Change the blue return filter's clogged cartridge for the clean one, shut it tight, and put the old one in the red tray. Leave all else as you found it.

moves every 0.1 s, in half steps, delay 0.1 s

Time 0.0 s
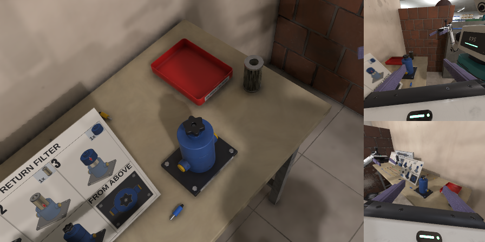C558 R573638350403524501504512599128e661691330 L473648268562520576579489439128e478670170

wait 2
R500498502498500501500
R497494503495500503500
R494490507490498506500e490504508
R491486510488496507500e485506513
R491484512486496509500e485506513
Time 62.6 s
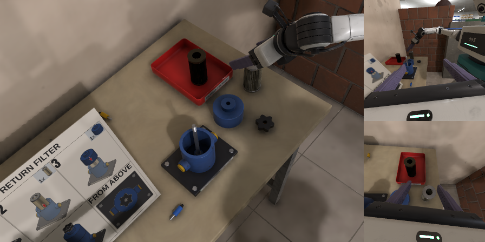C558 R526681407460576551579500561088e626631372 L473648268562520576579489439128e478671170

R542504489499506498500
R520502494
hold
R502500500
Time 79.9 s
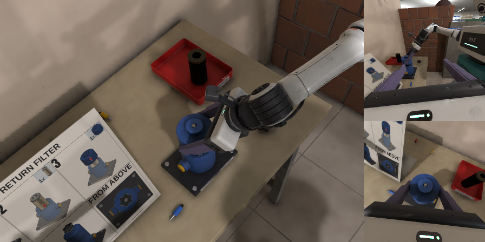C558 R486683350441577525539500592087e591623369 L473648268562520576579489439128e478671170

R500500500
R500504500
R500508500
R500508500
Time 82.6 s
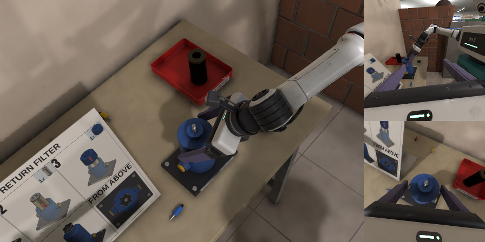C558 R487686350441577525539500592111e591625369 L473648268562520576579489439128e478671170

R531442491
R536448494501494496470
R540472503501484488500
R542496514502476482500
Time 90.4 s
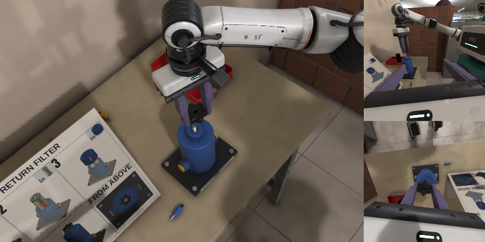C558 R489665349500600500417500445044e562615349 L473648268562520576579489439128e478671170

R500524502500466500500
R500508502500450500500
R500498500500444500500
R502498500500446500500
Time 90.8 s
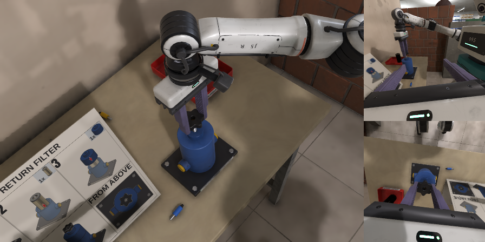C558 R489669349500600500433500426044e562617351 L473648268562520576579489439128e478671170

R502500500500466500500
hold
hold
hold
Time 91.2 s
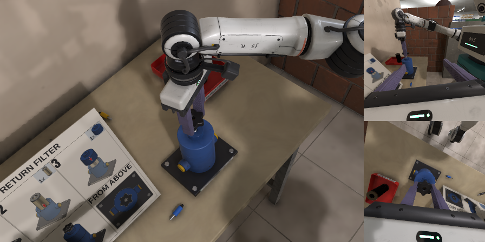C558 R489669349500600500455500411044e563618351 L473648268562520576579489439128e478671170

R499500498
hold
R499504498
R500510500
R500512500e504496501
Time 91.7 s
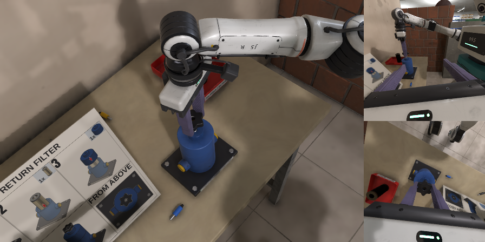C558 R489669349500600500454500411044e562618351 L473648268562520576579489439128e478671170

R500510500e504496501
R500508500
R500512502
R500512500
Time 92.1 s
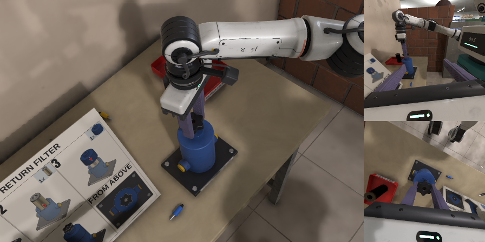C558 R489672349500600500454500411044e563618351 L473648268562520576579489439128e478671170

R500510500
R500506500
hold
hold
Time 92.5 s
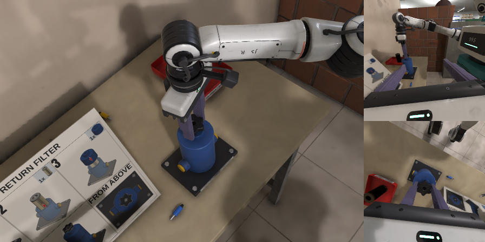C558 R489674349500600500454500411044e563619352 L473648268562520576579489439128e478671170

R500504500500510500500
R500504500500522500500
R500504500500538500500
R500504500500554500500
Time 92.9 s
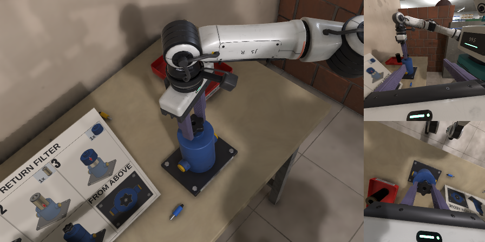C558 R489674349500600500444500417044e563619352 L473648268562520576579489439128e478671170

R500504500500576500500
R500504500500594500500
R500504500500602500500
R502504500500602500500
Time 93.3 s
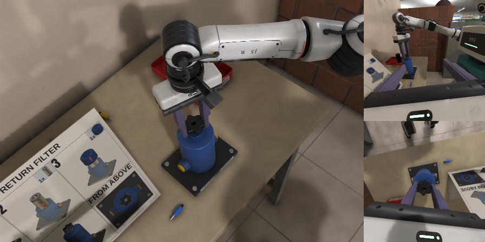C558 R489674349500600500407500464044e563618351 L473648268562520576579489439128e478671170

R502504500500602500500
R502504500500602500500
R502504500500602500500e504490499
R502504500500604500500
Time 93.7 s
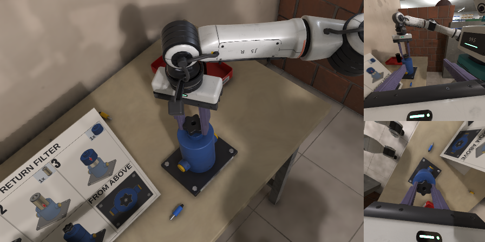C558 R489674349500600500408500540044e563617351 L473648268562520576579489439128e478671170

R502504500500604500500
R504504501500602500500
R504504501500602500500
R504504501500602500500
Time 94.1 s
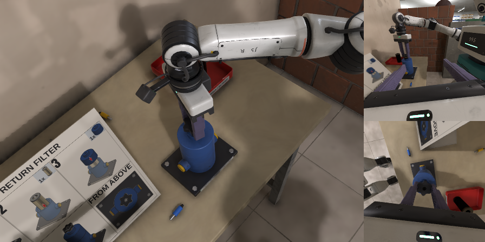C558 R488674349500600500464500593044e563615350 L473648268562520576579489439128e478671170

R504504499500602500500e503488497
R504504499500602500500
R504504499500602500500
R504504499500602500500
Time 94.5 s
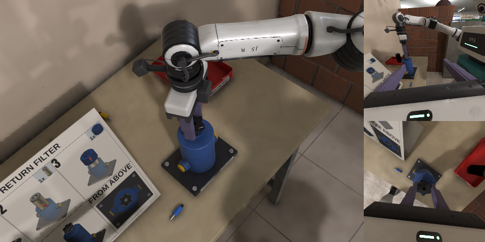C558 R488674349500600500540500592044e564613350 L473648268562520576579489439128e478671170

R502504499500604500500
R502504499500604500500
R503504497498602500500e501486494
R503504497498602500500
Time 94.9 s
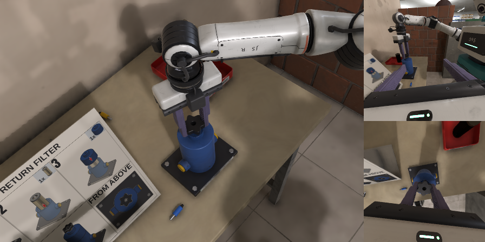C558 R489674349500600500593500537044e564611349 L473648268562520576579489439128e478671170

R503504497500602500500
R503504497500602500500
R501504496498602500500
R500504498498600500500
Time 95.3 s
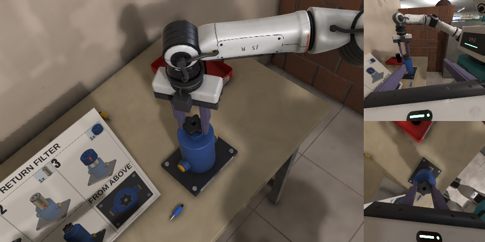C558 R489674349500600500588500452044e564608347 L473648268562520576579489439128e478671170

R500504498500584500500
R500504498500564500518
R500504498500536500500
R500504498500512500500
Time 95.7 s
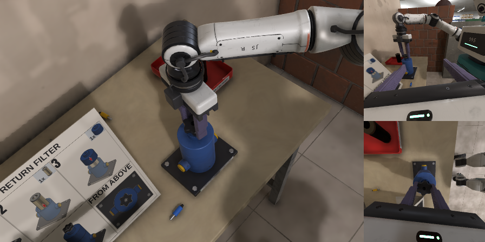C558 R489674349500600500556500417044e564607346 L473648268562520576579489439128e478671170

hold
hold
hold
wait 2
R500500500500454502500
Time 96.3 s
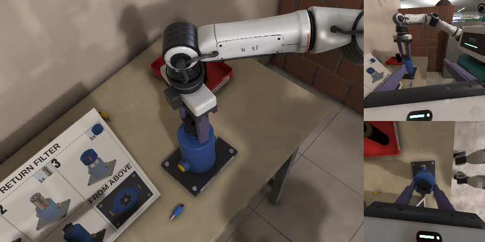C558 R489675349500600500555500416062e564607346 L473648268562520576579489439128e478671170

R500500500500408500500
R500500500500394500500
R498500500500394500500e499506504
R500500500500392500500
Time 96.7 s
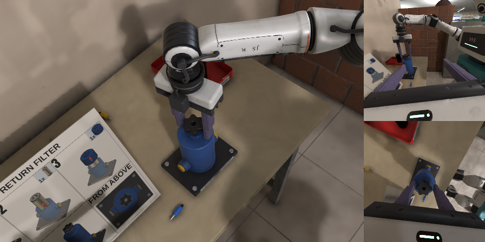C558 R489674349500600500591500458062e564609347 L473648268562520576579489439128e478671170

R500500500500392500500
R500500502500392500500
R500500500500392500500
R500500498500392500500
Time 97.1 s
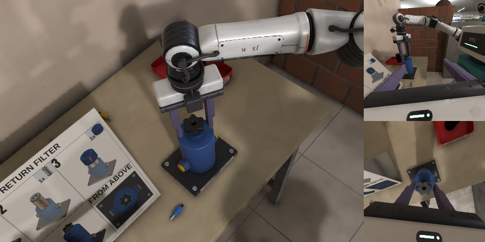C558 R489674349500600500592500539062e564611349 L473648268562520576579489439128e478671170

R500500500500392500500
R500500502500394500500
R500500500500394500500
R500500500500392500500
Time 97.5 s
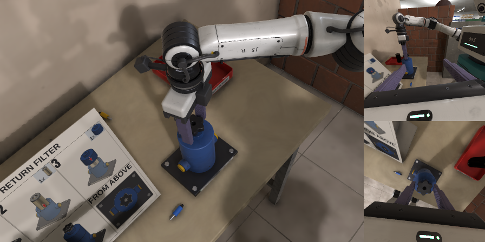C558 R489674349500600500524500597062e564614350 L473648268562520576579489439128e478671170

R500500500500392500500e501504502
R500500500500392500500
R500500500500392500500
R500500500500392500500
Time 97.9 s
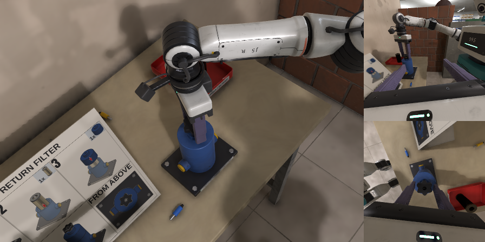C558 R489674349500600500453500588062e564615351 L473648268562520576579489439128e478671170

R500500500500392500500
R500500500500392500500
R500500500500392500500
R500500500500392500500
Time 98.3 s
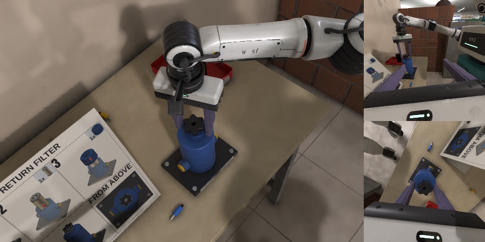C558 R489674349500600500403500524062e563617352 L473648268562520576579489439128e478671170

R500500498500392500500e498500500
R500500500500394500500
R500500500500396500500
R500502500500412500500
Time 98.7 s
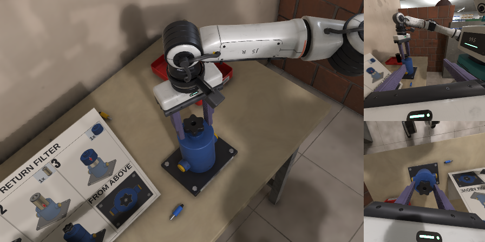C558 R489674349500600500423499436062e563619352 L473648268562520576579489439128e478671170

R500500502502436500500
R500498500502466500500
hold
R500500500500498498500
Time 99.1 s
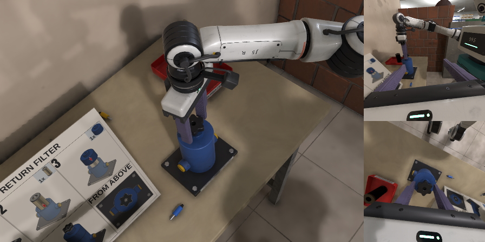C558 R489674349499600500454500411062e563620352 L473648268562520576579489439128e478671170

R500500500500500498460
R500500500500500500460
R500500500500500500460
R500500500500500500460
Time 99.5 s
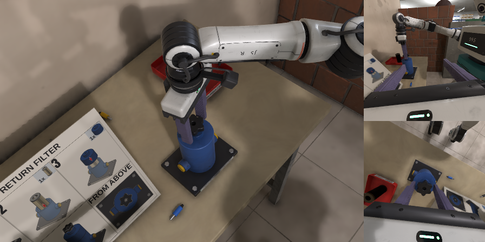C558 R489674349500600500455500411049e563620352 L473648268562520576579489439128e478671170

R500500500500500500460
R500500500500500500490
R500500500500508500490
R500500500500548500490
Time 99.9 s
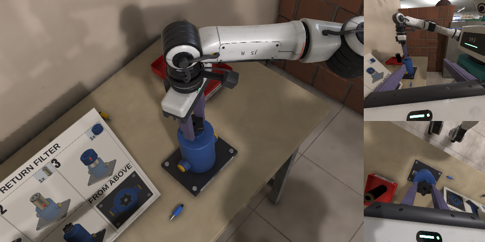C558 R489674349500600500453500412044e563619352 L473648268562520576579489439128e478671170

R500500500500588500500
R500500500500604500500
R500500500500608500500
R500500500500608500500e505488497
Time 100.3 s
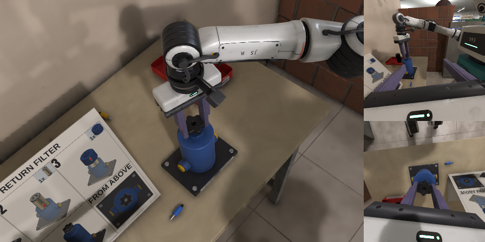C558 R489674349500600500405500468044e563619352 L473648268562520576579489439128e478671170

R501500502500608500500
R501500502500608500500
R502500500500608500500
R502500500500608500500
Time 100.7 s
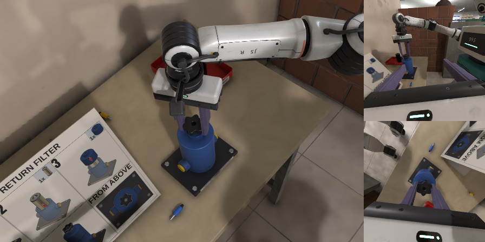C558 R489674349500600500408500539044e563617351 L473648268562520576579489439128e478671170

R502500500500608500500
R504500501500608500500
R504500501500608500500e505486497
R504500501500608500500
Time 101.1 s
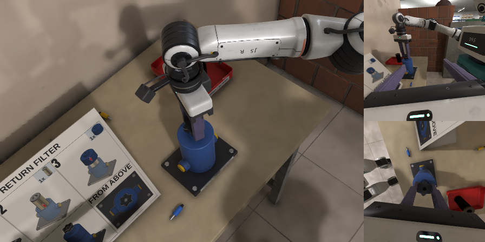C558 R488674349500600500467500594044e563616351 L473648268562520576579489439128e478671170

R504500499500608500500
R504500499500608500500
R504500499500608500500
R504500499500608500500
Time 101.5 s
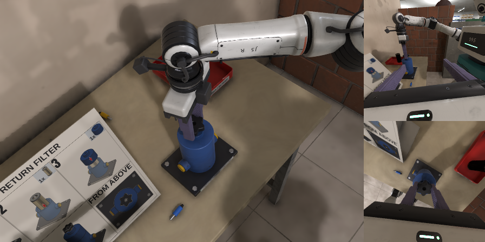C558 R488674349500600500548500588044e564613350 L473648268562520576579489439128e478671170

R504500499500608500500
R502500499500608500500
R503500497500608500500e502482492
R503500497500608500500
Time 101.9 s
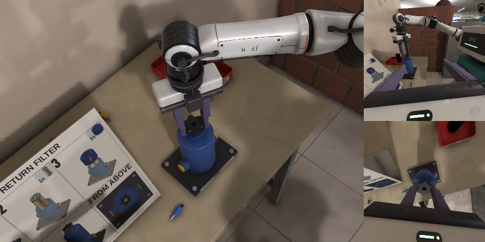C558 R489674349500600500597500524044e564611349 L473648268562520576579489439128e478671170

R503500497500608500500
R503500497500606500500
R500500498500604500500
R500500498500588500500
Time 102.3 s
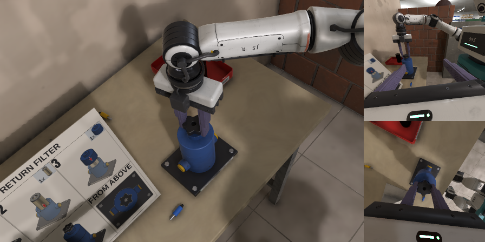C558 R489675349500600500583500444044e564608347 L473648268562520576579489439128e478671170

R500500498500564500518
R500500498500534500500
R500500498500512500500
hold
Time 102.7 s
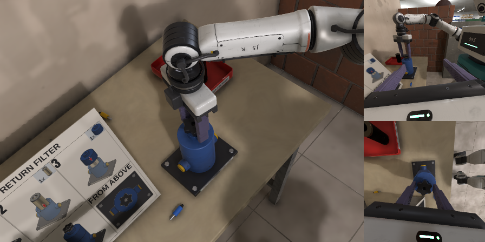C558 R489674349500600500554500416062e564607346 L473648268562520576579489439128e478671170

hold
hold
R500500500500452500500
R500500500500406500500
R500502500500394500500
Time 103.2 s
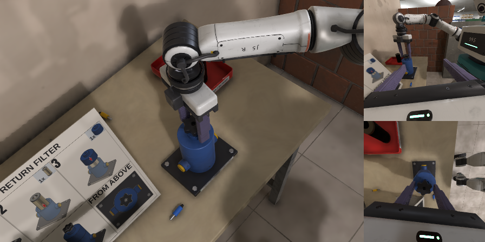C558 R489674349500600500566500425062e564607347 L473648268562520576579489439128e478671170

R500500500500394500500e501508504
R500500500500392500500
R500500500500392500500
R500500500500392500500
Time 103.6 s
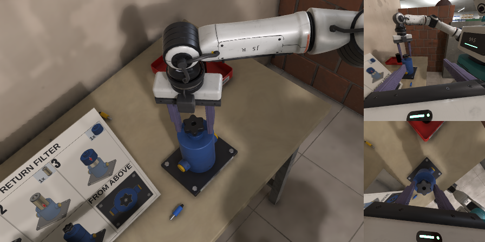C558 R489675349500600500600500508062e564611348 L473648268562520576579489439128e478671170

R500500502500392500500
R500500500500392500500
R500500500500392500500
R500500500500392500500
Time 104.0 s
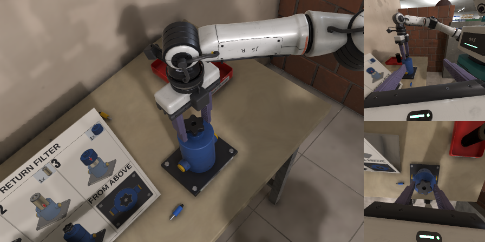C558 R489675349500600500569500573062e564613349 L473648268562520576579489439128e478671170

R500500500500392500500e501502502
R500500500500394500500
R500500500500394500500
R500502500500392500500
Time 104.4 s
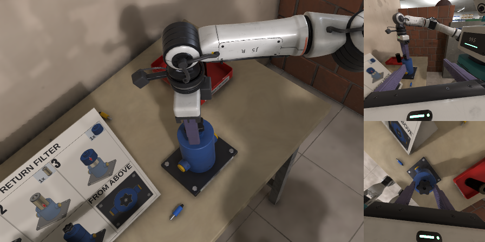C558 R489674349500600500493500600062e564614350 L473648268562520576579489439128e478671170

R500500500500392500500
R500500500500392500500
R500500500500392500500
R500500500500392500500
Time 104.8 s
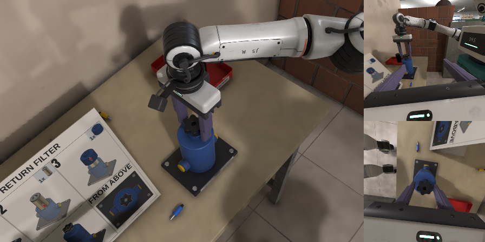C558 R489675349500600500421500561062e564616351 L473648268562520576579489439128e478671170

R500500500500392500500
R500500500500392500500
R500500500500392498500e497502497
R500500500500392500500
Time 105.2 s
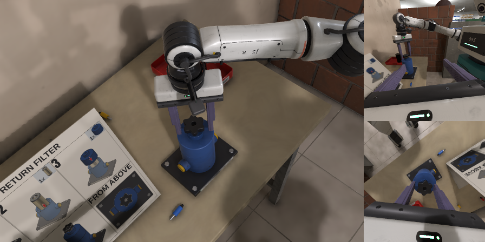C558 R489675349500600500404500472062e563619352 L473648268562520576579489439128e478671170

R498500500500396500500
R500502500500414500500
R500500500500436500500
R500500500502464500500
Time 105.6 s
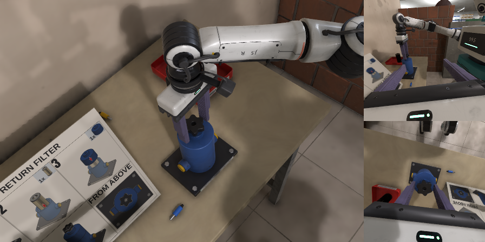C558 R489675349500600500441500419062e563620352 L473648268562520576579489439128e478671170

R500500500
hold
R500500500500502500460
R500500500500500500460
R500500500500500500460
